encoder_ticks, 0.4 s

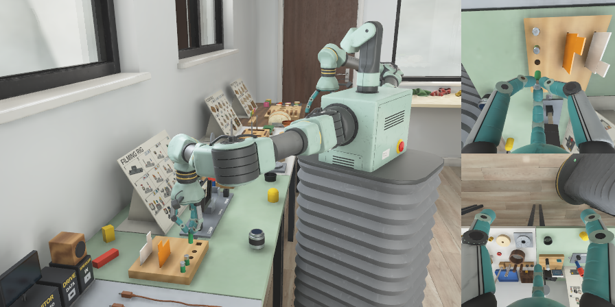R joints 114 71 -88 118 -123 138 88, 367 -368 318, 0 0 -100, 0 100 0, 142, tips 0 -82 147, 71 41 147, -71 41 147. L joints 75 95 -85 119 -123 97 53, 304 499 119, 0 0 -100, 52 85 0, 9, tips 0 10 146, 11 -7 146, -12 -7 146. Torso joints 432. Base. Camera -498 1171 670, 65 -70 -30, -73 -68 -2
3349,2856,1052,3390,645,3621,3044,142,0,-82,147,71,41,147,-71,41,147,2905,3131,1085,3402,648,3154,2650,9,0,10,146,11,-7,146,-12,-7,146,432,0,0,2048

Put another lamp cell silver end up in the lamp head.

3348,2855,1052,3389,645,3621,3044,142,0,-82,147,71,41,147,-71,41,147,3000,3035,1219,3418,590,3444,2516,0,0,1,141,-2,1,138,1,0,139,432,0,0,2048
